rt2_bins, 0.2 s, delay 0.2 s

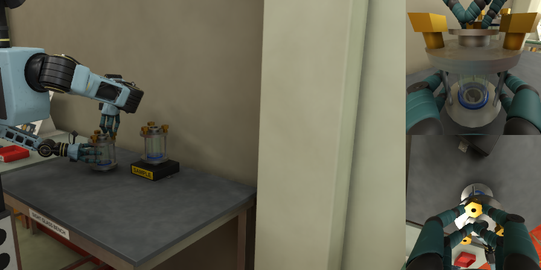R 503 -13 171, -5 13 -99, -94 -33 0, 21, tips 18 -18 131, 19 20 131, -19 5 126, -19 -6 127. L 470 22 74, 60 -78 -16, -80 -61 0, 84, tips 19 49 131, 19 -51 132, -19 -51 132, -19 49 131. Base. Camera -738 -1191 617, 84 48 -27, 50 -87 0

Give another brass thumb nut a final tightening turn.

0 128 127 128 128 128 136 239 128 128 128 128 128 128 128 128 128 128 128 128 128 128 128 128 128 127 97 128 128 128 128 128 128 128 128 128 128 128 128 128 128 128
